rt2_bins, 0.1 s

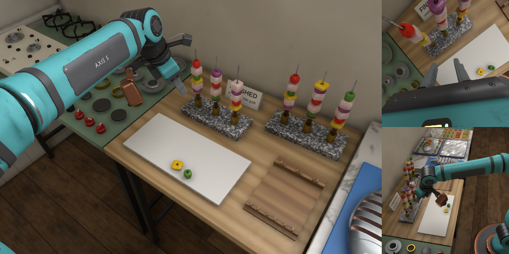R 660 56 191, 32 -18 -93, -51 -86 -1, 41. Camera 120 -371 737, 55 41 -73, 54 -84 -6

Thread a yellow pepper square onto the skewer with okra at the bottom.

0 110 119 116 128 128 106 162
